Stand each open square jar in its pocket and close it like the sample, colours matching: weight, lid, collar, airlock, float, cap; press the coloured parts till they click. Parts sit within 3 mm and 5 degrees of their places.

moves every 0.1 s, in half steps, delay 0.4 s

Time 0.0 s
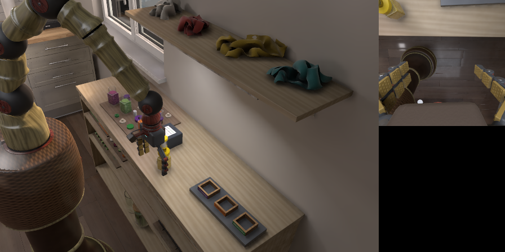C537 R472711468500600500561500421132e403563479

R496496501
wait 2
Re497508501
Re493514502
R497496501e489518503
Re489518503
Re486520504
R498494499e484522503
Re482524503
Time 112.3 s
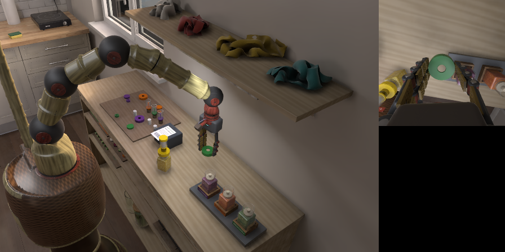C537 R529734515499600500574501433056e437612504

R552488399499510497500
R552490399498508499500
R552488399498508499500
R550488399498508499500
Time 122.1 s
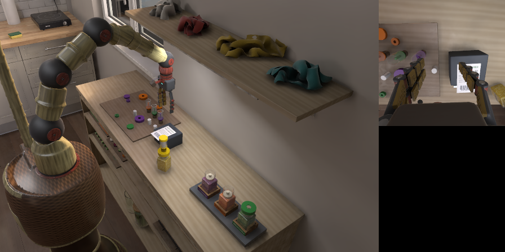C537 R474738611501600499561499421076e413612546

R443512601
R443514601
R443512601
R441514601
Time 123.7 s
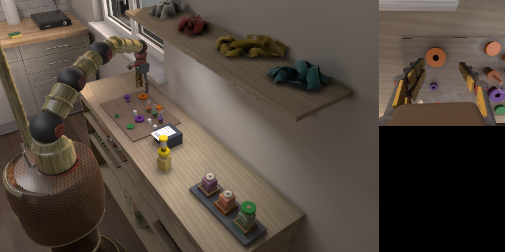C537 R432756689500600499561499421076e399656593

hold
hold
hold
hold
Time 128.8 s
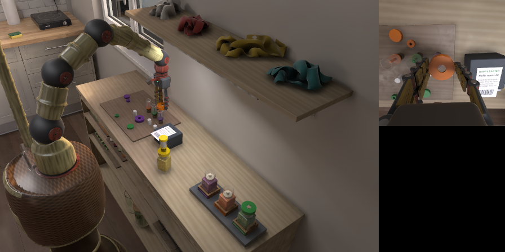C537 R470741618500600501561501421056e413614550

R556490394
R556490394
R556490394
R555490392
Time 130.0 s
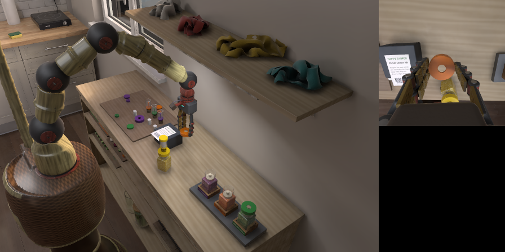C537 R504737554499600501561501421056e425607519

R555490396
R553490395
R553490397
R551490397
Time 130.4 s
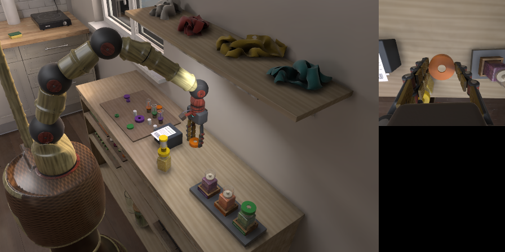C537 R515736533499600501561501421056e430609510

R551490397499500497500
R551490397
R550490399
R548492406
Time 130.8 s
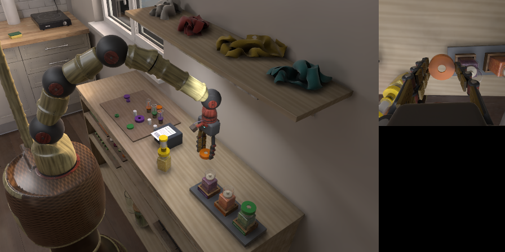C537 R527735511499600500561501421056e437612501

R542494417
R536496430
R529498438
R523498451
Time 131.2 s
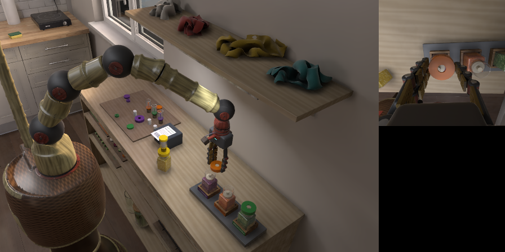C537 R538733490499600501561501421056e444617492

R517502461
R510504476
R505504485
hold
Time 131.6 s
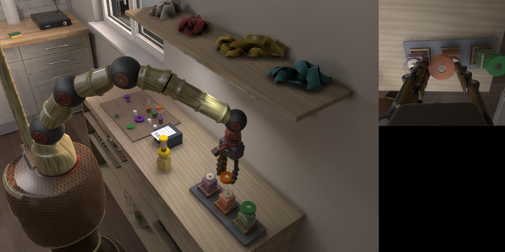C537 R546733475499600500561501421056e449623484

hold
hold
hold
hold
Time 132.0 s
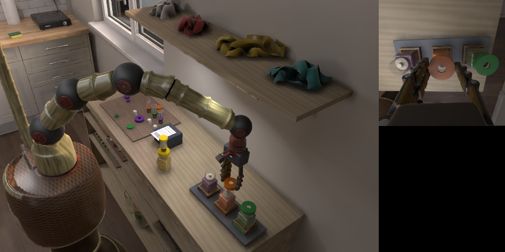C537 R549735469500600500561500421056e452626482

R495498503
R494498504
hold
R497494503
hold
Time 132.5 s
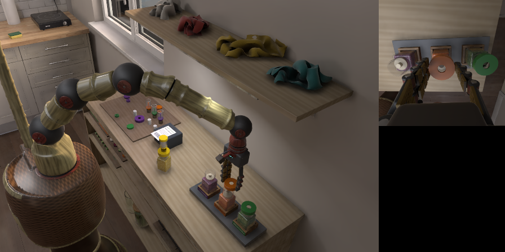C537 R550735469500600500561500421056e452626482

hold
hold
R494498498
R491502497
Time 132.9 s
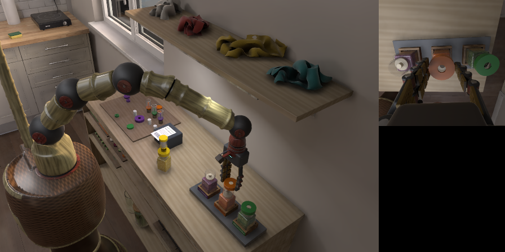C537 R549735469500600500561500421056e452626482

R487504494
R489502494
R491502495
R492506497
R494508500
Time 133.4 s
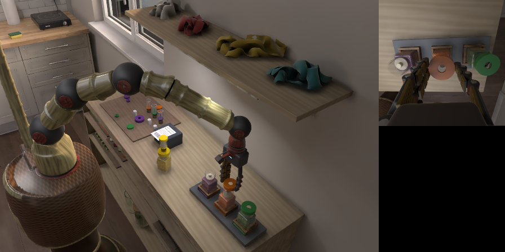C537 R549736469500600500561500421056e452626482

R496508501
R496508501
R496508501
R496508501
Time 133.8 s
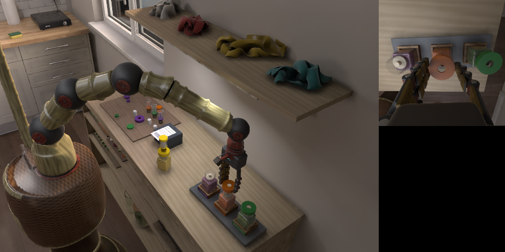C537 R547737468500600500561500421056e451626481

R496512499
R496516499
R494518498
R494520500
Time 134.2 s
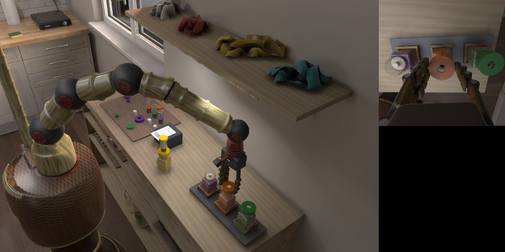C537 R547739468500600500561500421056e451626481

R494520500
R492524499
R492528499
hold
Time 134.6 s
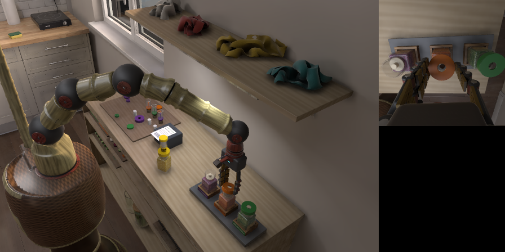C537 R548740468500600500561500421056e452627481

hold
R492514499
R492500499
R492482499
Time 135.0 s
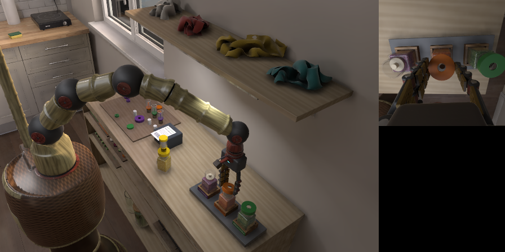C537 R548740468501600500561500421056e453628481

R491466501
R497456503
R500460506
R506478508
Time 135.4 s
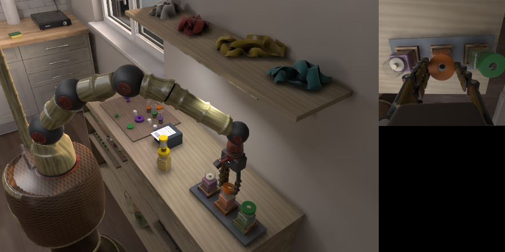C537 R548740468500600500561500421056e452628481

R508492507
R507496504
hold
R496498501
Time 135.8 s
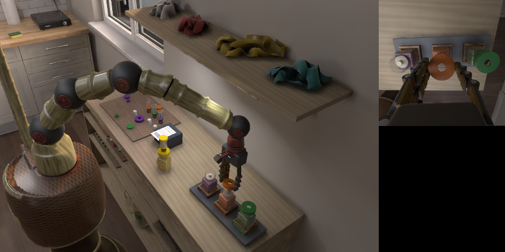C537 R548734469500600500561500421056e451625481

R494500500
R496502501
hold
hold
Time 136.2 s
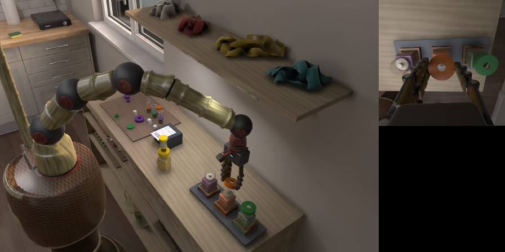C537 R550734469500600500561500421056e452626482

hold
R496496501
hold
hold
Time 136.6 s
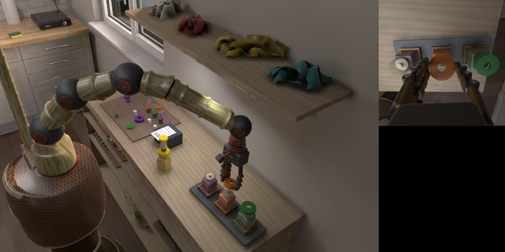C537 R549735469500600500561500421056e452626482

R496496499503500497500
R494494498506500494500
R491492495510500489500
R489490494514500484500
R488492492515500480500
R488494492517500480500
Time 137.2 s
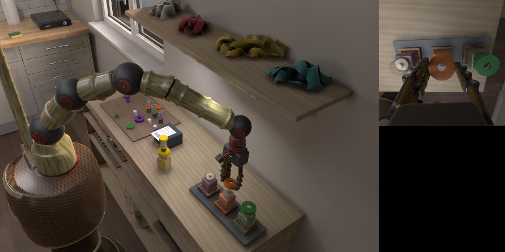C537 R549735469500600501561500421056e451626482

R489498494516500484500
R491500495513500485500
R492500497508500490500
R494498498504500493500
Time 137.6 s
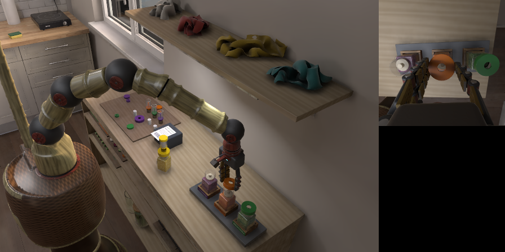C537 R548734468511599509561501421056e446621479

R496498501
R496500501
hold
hold
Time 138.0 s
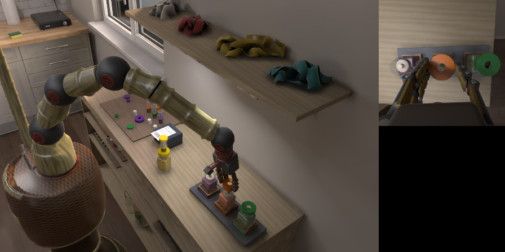C537 R547735467521596518561502421056e441618475

hold
hold
R497500501
R497504501
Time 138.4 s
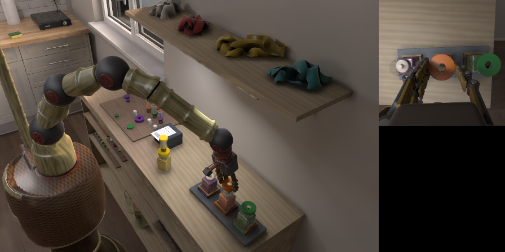C537 R546735467521596519561502421056e441618475

R497508501
R497506501
R497506501
R496506501
R496506501
R496506501
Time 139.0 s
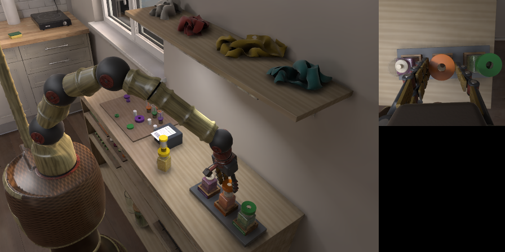C537 R546737467521596519561502421056e442618475

R497506501
R497508501
R498506499
R496506499
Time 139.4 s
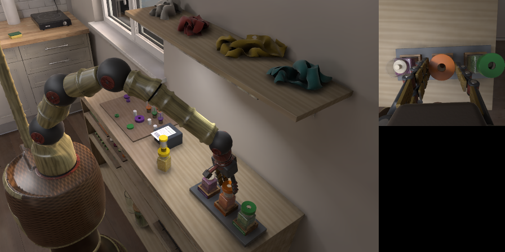C537 R546739467521596519561502421056e442619475

hold
hold
hold
hold
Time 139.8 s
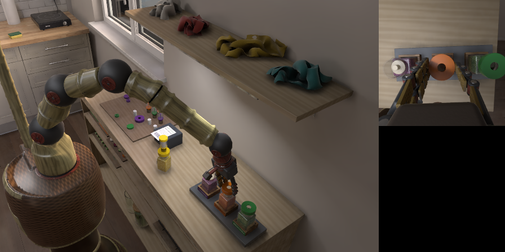C537 R546741467521596519561502421056e443620475

R497496501
R497500501
R497504501
R496508501
R496508501
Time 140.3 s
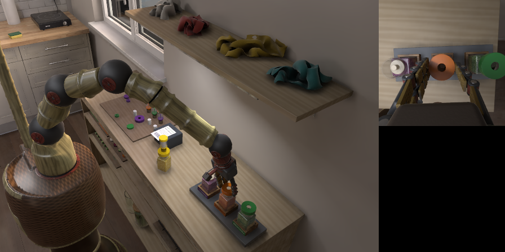C537 R546742467521596519561502421056e443621475

R496514501
R496516501
R496518501
R496516501
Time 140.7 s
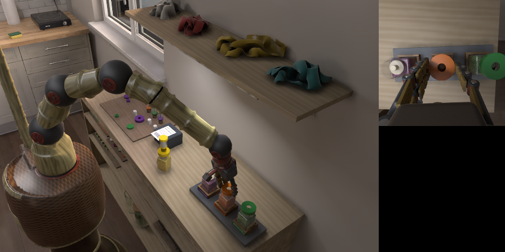C537 R546742467522596518561501421056e443621475

hold
hold
R496508501
R496502501
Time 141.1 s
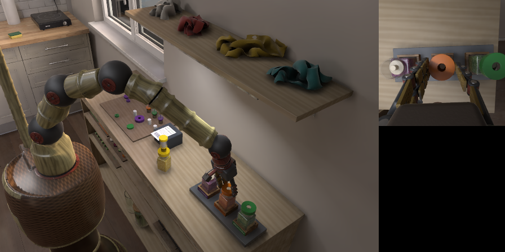C537 R546743467522596519561501421056e444622475

R497498501
R497494501500500500514
hold
R496494501
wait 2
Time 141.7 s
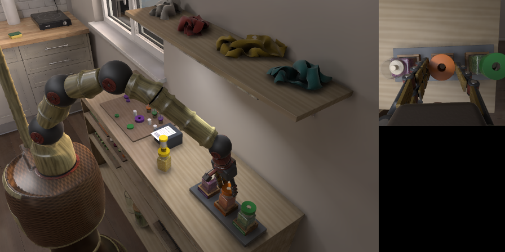C537 R546742467522596519561502421056e444621475

hold
R496494501
R496482501
R496470501
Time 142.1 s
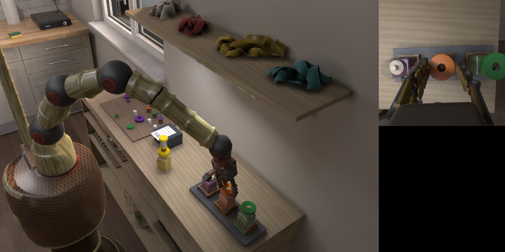C537 R546742467522596519561502421062e443621475

R495466503
R491472508500500500506
R482482523499500502500
R470488541497498503500
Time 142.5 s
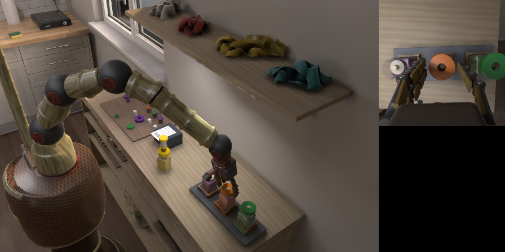C537 R546741467521596519561502421070e443620475

R454494563491496508500
R443496576489494509500
R435496588488492511500
R431496593487490513500
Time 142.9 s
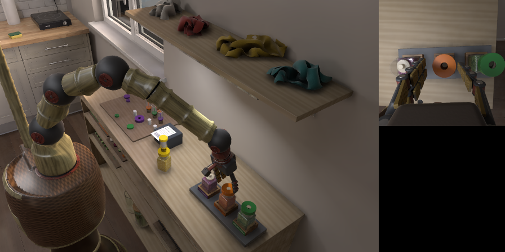C537 R545736469521596519561502421070e440617476

R431494593487490515500
R431496593489488515500
R431496593489488515500
R431496595489486513500
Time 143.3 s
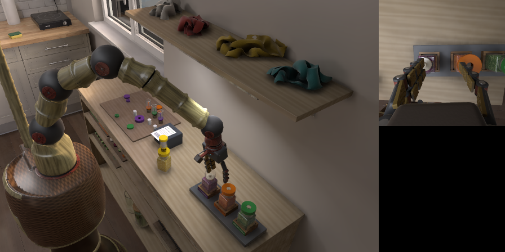C537 R535736484516598513564500423076e435612485

R429496594492486510500
R431494595496486507500
R431496593499484504500
R433498596499484502500
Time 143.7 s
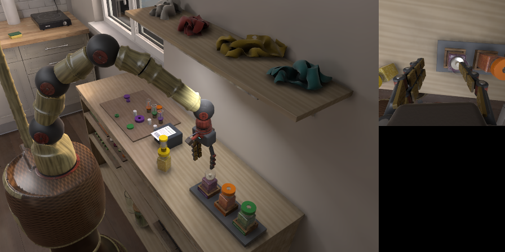C537 R521736503506600504570499429076e430607496

R433500596501484503500
R433502596502484501500
R431504593502484501500
R431506593502484501500
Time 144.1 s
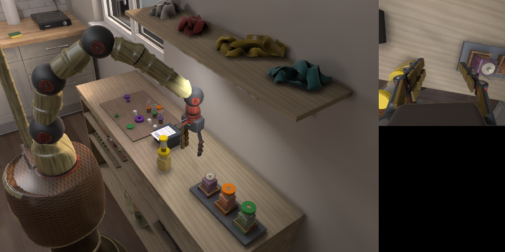C537 R508736522501600500577499436076e424604505

R433506596502482501500
R433510594501482503500
R433514594501484503500
R436516593502484501500
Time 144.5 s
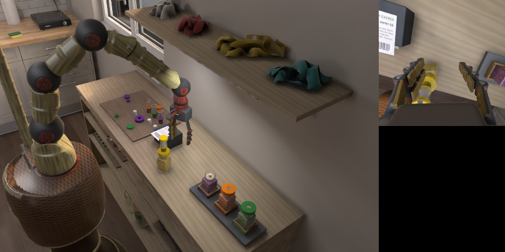C537 R494737541501600499584499445076e417601513

R436516593502484501500
R434518592502484501500
R434520592502484501500
R436522591502484501500
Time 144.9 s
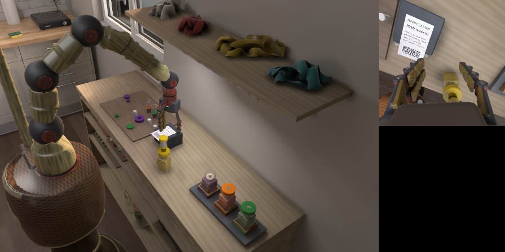C537 R481739560500600499590499456076e412601521

R438520591504484501500
R436520591504486501500
R436522591502486501500
R436522591502488501500
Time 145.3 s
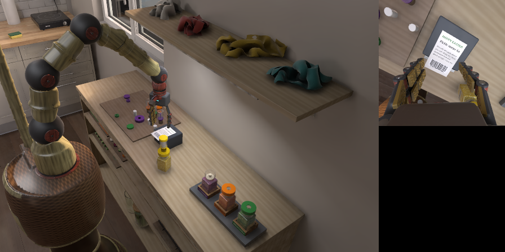C537 R468743579501600499594499466076e408603530

R439522589502488501500
R440522586502490501500
R445524579502490501500
R450524570503492503500
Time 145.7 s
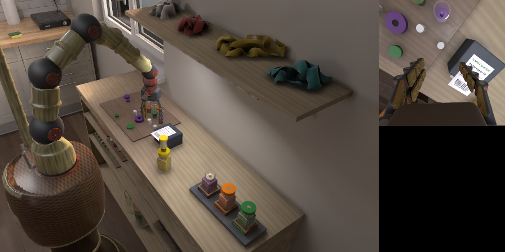C537 R455748598501600499597499476076e405606540

R457524560503494503500
R467522550502496501500
R475524536
R482522523
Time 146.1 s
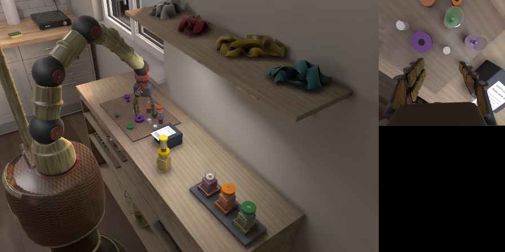C537 R443754616501600499599499483076e401612552

R490518511
R494512504
hold
hold
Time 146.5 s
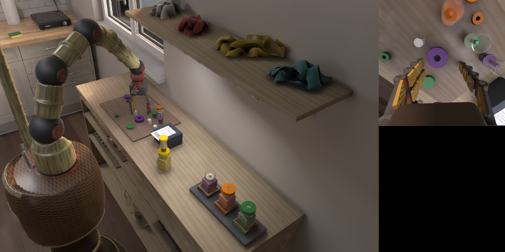C537 R435759627500600499599499487076e399617560

R501496498
hold
hold
hold
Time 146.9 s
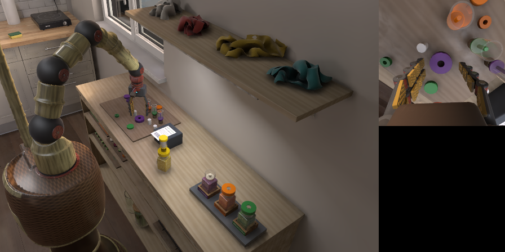C537 R434763629500600499599500487076e399619562

hold
R502496494
hold
R502496494
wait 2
R495510496
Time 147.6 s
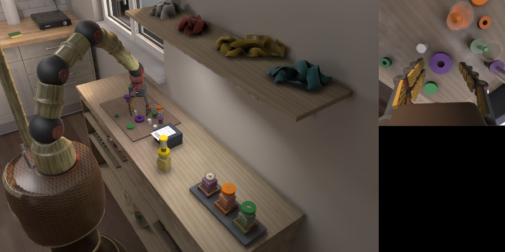C537 R434763629500600500599500487076e399619562

R493524496
R493532496
R497530497502500501464
R499524497
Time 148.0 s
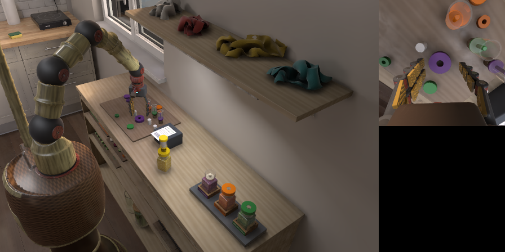C537 R434763629500600500599500486076e400619562

R499514496
hold
R499498496
hold
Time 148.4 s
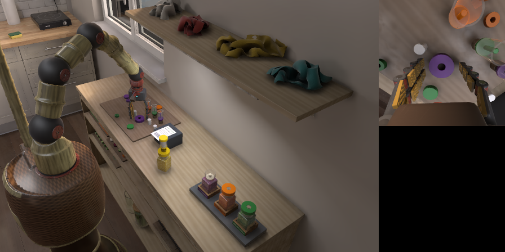C537 R433770629500600500599500486076e400622564

hold
hold
hold
hold
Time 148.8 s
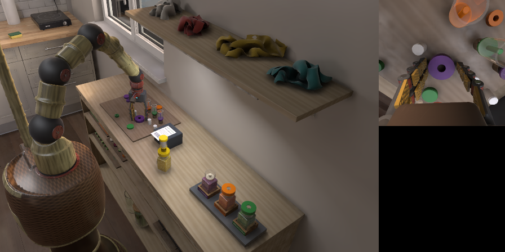C537 R433771628500600500599500487062e401624564

R501482498
R502464494
R506446487
R509440478498502499500
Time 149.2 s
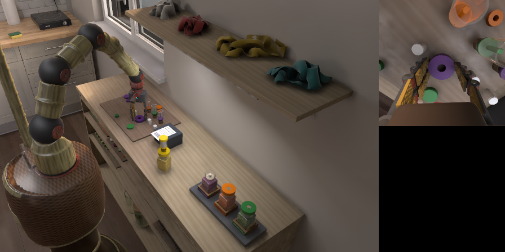C537 R433771628500600500599500487056e401624564

R518442470500506500500
R527448463500506500500
R535456451499506502500
R540458442498508499500
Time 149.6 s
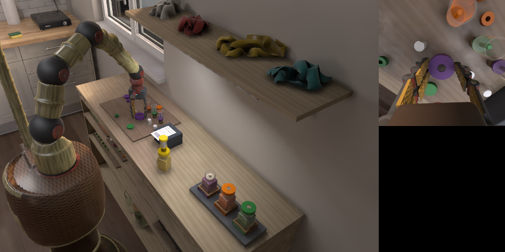C537 R434764627500600500599500487056e400620562

R548464432498510499500
R553468423500512500500
R560474413500514500500
R565478406498514499500
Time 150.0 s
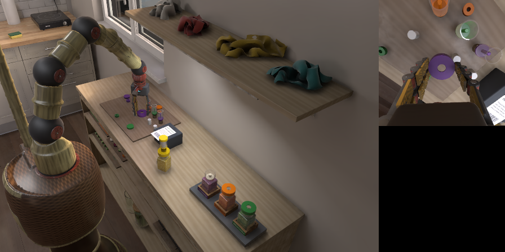C537 R440754619500600500598500482056e400613554

R568482402498516499500
R569484400498518499500
R569484400498518499500
R569482400498518499500
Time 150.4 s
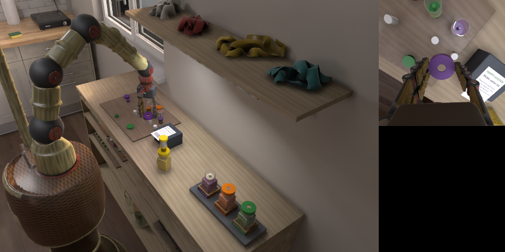C537 R451749604500600501596501474056e403608544

R569482400498520499500
R571484401499520497500
R571482401499520497500
R571482401498520499500
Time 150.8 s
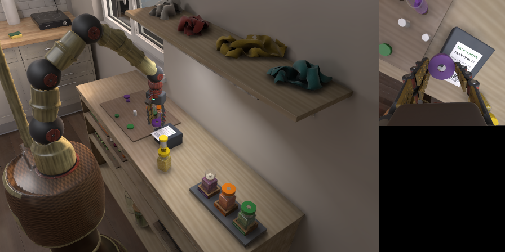C537 R465746584499600501593501462056e408604534

R571482399498520499500
R571484399498520499500
R571482401499518497500
R571482401499518497500
